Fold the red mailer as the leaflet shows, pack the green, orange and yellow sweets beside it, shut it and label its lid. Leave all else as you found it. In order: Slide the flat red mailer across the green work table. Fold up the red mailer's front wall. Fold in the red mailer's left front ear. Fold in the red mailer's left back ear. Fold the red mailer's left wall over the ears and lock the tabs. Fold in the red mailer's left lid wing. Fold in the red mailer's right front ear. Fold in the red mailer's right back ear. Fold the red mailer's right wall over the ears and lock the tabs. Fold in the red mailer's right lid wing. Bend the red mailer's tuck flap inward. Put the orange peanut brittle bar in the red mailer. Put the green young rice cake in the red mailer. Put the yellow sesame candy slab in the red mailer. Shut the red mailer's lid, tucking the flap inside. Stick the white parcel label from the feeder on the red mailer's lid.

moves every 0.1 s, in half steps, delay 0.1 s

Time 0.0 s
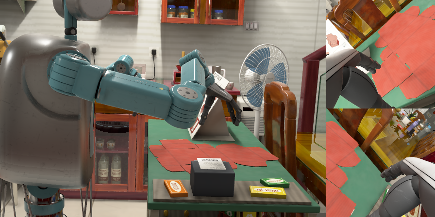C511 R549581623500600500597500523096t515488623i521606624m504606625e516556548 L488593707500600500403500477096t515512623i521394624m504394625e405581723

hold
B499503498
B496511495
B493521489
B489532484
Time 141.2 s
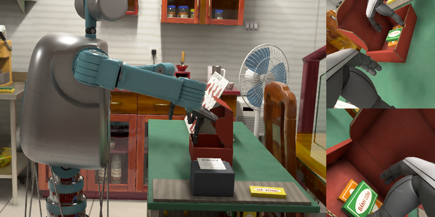C511 R546606669506599492600495503088t515496625i521600625m504598625e523552599 L521601724500600500422500563090t515506624i521400625m504401625e443561778

R414470468499498499500e502492482
R415480440499488501500e502496449
R441482416496476501500e502488411
R474486396494464503500e492478374
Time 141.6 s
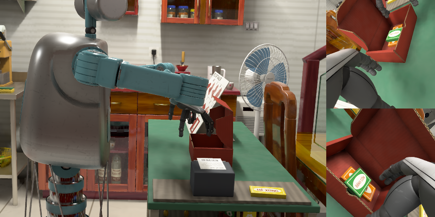C511 R531600660507599491599494509087t515496625i521597626m504598625e524551593 L521601724500600500422500563090t515506624i521400625m504401625e443561778

R498486385494456503500e475468340
R512488380494454503500e450464325
R522490382494452503500
R538494388493452501500
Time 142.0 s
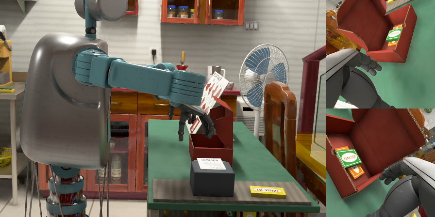C511 R532598635509599490592496540087t515496625i521597626m504598625e519545562 L521601724500600500422500563090t515506624i521400625m504401625e443561778

R555498395494452500500
R570502402494452497500
R579504411494454497500
R583506418494454497500
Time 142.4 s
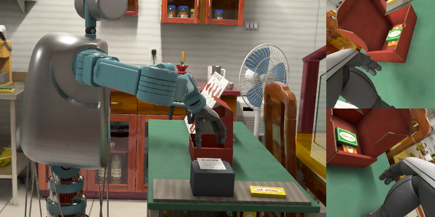C511 R544597613514599490572497569087t515496625i521597626m504598625e499540534 L521601724500600500422500563090t515506624i521400625m504401625e443561778

R584506420496454496500
R581506420497456494500
R578506420496456496500
R580506421496456496500
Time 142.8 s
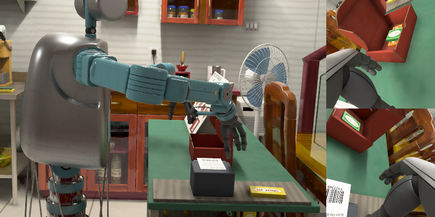C511 R562599596519598492546498589087t515496625i521597626m504598625e492539529 L521601724500600500422500562090t515506624i521400625m504401625e443561778

R584508420496454496500
R577522427496456496500e548516540
R566544436496462496500e552524550
R544540456497476497500e542522543
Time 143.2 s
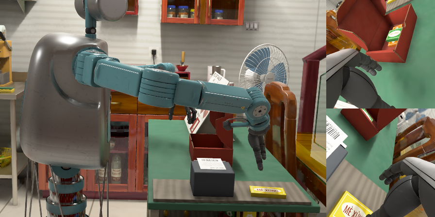C511 R579602581523597497516499599087t515496625i521597626m504598625e500542535 L521601724500600500422500563090t515506624i521400625m504401625e443561778

R518520481
hold
hold
R500522500m500499500
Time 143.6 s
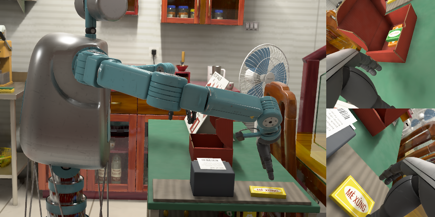C511 R583606577524597498508500600087t515496625i521597626m504598625e505545541 L521601724500600500422500563090t515506624i521400625m504401625e443561778

R501544501t500504500i500496500m500495500
R501552501
R500548503t500504500i500496500m500495500
R500544503t500504500i500496500m500495500
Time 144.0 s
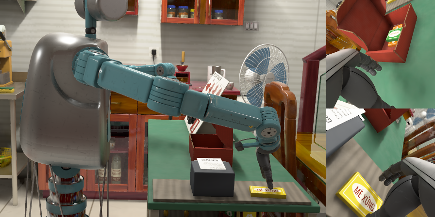C511 R583615577524597498509500600079t515499625i521594626m504593625e506548542 L521601724500600500422500562090t515506624i521400625m504401625e443561778

R500538503t500504500m500495500
R500524500t500504500i500496500m500495500
Rt500504500i500497500m500495500
Rt500504500i500496500m500495500
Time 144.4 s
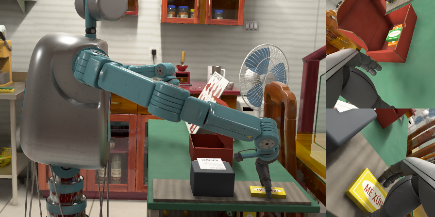C511 R583621577524597498509500600069t515504625i521589626m504587625e506552544 L521601724500600500422500562090t515506624i521400625m504401625e443561778

Rt500504500i500496500m500495500
Rt500504500i500496500m500495500
Rt500504500i500496500m500495500
Rt500504500i500496500m500495500
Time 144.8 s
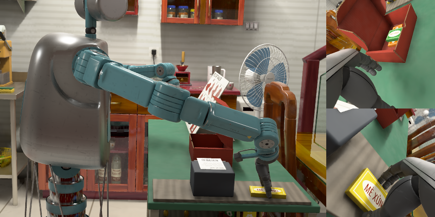C511 R583621577524597498509500600061t515508625i521585626m504582625e506552544 L521601724500600500422500562090t515506624i521400625m504401625e443561778

Rt500499500i500496500m500501500
Ri500496500m500501500
Ri500496500
Rt500502500i500499500m500499500
Rt500508500i500497500m500497500
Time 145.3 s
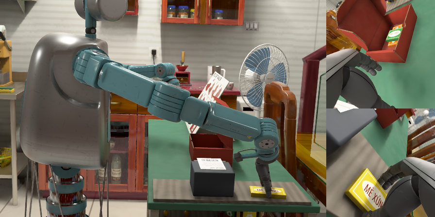C511 R583621577524597498509500600059t515507625i521580626m504582625e506552544 L521601724500600500422500562090t515506624i521400625m504401625e443561778

Rt500513499i500495499m500496499
Rt500513499i500494499m500496499
Rt500513499i500492499m500495499
Ri500491499m500494499
hold
R500494500t501512499
R500462500
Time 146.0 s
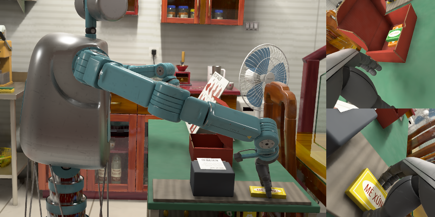C511 R583621577524597498509500600055t515510624i521580625m504580625e506552544 L521601724500600500422500562090t515506624i521400625m504401625e443561778

R500428500
R500410500e491456481
R497412503e489456483
R481424520500510500500e476460471
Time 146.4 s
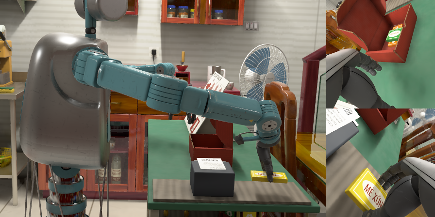C511 R583607577524597498509500600055t516510624i521580625m504580625e505546541 L521601724500600500422500563090t515506624i521400625m504401625e443561778

R460440539500522500500
R438466557500534500500
R424488571500542500500
R419498577501544501500
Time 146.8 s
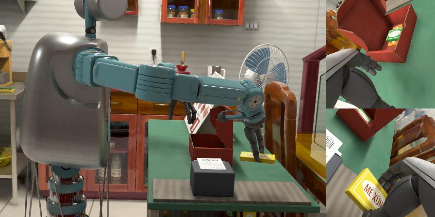C511 R573597586524597492527501596055t516510624i521580625m504580625e498539533 L521601724500600500422500563090t515506624i521400625m504401625e443561778

R419500580501542501500
R419500580501544501500
R416500580501546501500
R415500584503548500500
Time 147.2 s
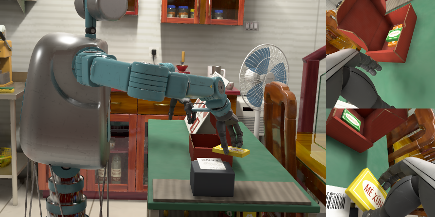C511 R555597602520597485556501583055t516510624i521580625m504580625e493537530 L521601724500600500422500562090t515506624i521400625m504401625e443561778

R414498587503550500500
R421498592501552499500
R432504601501552499500
R449510610501552501500e604524654
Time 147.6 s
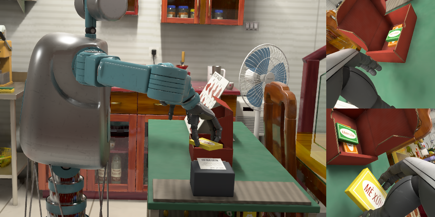C511 R536597624513597479585500553055t516510624i521580625m504580625e511541547 L521601724500600500422500562090t515506624i521400625m504401625e443561778

R467514615501552501500e588520678
R482516620500552500500e562518688
R488516623500550500500e536496690
R502516615500544500500e515470666
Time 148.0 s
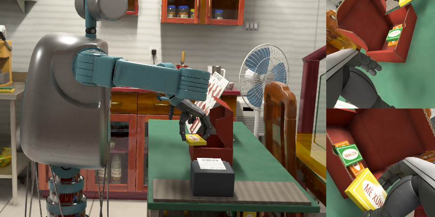C511 R531600646505597477598500522055t516510624i521580625m504580625e523544576 L521601724500600500422500562090t515506624i521400625m504401625e443561778

R532514596500530500500e499474623
R558514577501516499500e493494580
R574518557
R568528538
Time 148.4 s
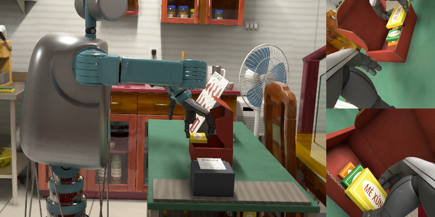C511 R540604666500597476600500502055t516510624i521580625m504580625e524541606 L521601724500600500422500562090t515506624i521400625m504401625e443561778

R546550520
R524558508
R510546502
R503526500
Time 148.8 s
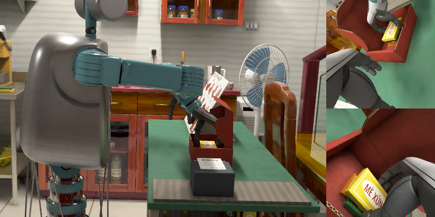C511 R547613669500597476600500502055t516510624i521580625m504580625e522546609 L521601724500600500422500562090t515506624i521400625m504401625e443561778

hold
R499504499500500500500
hold
hold
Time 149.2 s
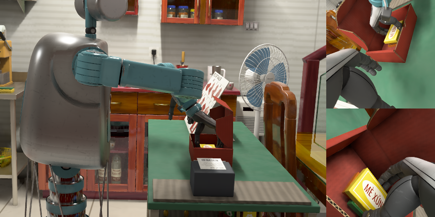C511 R547616669501597476600500502055t516510624i521580625m504580625e522549609 L521601724500600500422500562090t515506624i521400625m504401625e443561778

Rt500507500i500496500m500497500
R500498500t500501500i500499500m500499500
Rt500499500i500501500m500501500
Rt500498500i500502500m500502500
Rt500498500i500502500m500503500
Rt500498500i500503500m500503500
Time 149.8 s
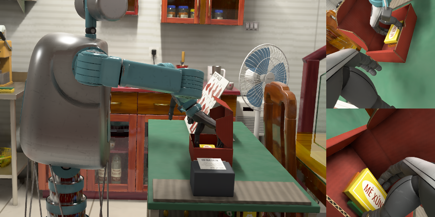C511 R547616669501597476600500502060t516507624i521582625m504582625e522549609 L521601724500600500422500562090t515506624i521400625m504401625e443561778

Rt500494500i500508500m500508500
Rt499496500
hold
hold
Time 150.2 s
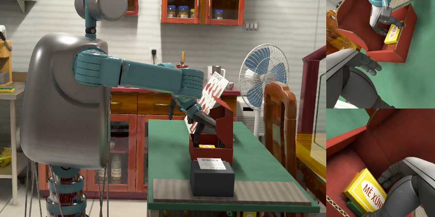C511 R547616669501597476600500502070t516503625i521588626m504588625e522548609 L521601724500600500422500562090t515506624i521400625m504401625e443561778

hold
hold
R500478500500500497500
R494436500499500490500
R472416502500500489500
